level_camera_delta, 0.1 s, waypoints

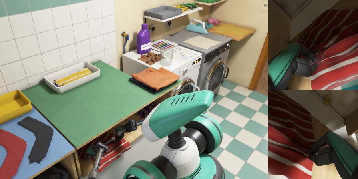R -100 1200 1164, -6 100 3, -68 -6 73, 0, tips 14 38 124, 23 49 125, 6 50 124, -10 43 56, -22 42 51. L -255 1210 998, 0 100 3, 73 2 -68, 0, tips 17 -41 123, 23 -56 125, 7 -56 123, -10 -43 56, -22 -42 51. Base. Camera 1791, 0 55 83, 100 0 0

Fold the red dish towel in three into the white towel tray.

R508496492500501499500t503520492i498491497m500492496r500500500l501500500 L499493492498499500500t500486495i499507497m500505497r499499499l501501500 B500500500
